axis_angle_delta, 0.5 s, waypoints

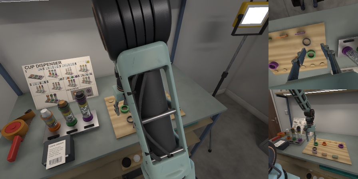R 472 -17 127, 11 1 -99, -9 100 0, 65. Base. Camera -1 104 692, 71 -27 -65, -36 -93 0

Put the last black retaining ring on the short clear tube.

position: 0.2 -4.0 -5.4; rotation: -0.22 -0.90 -0.39 1.3
base: 0.0 0.0 0.0
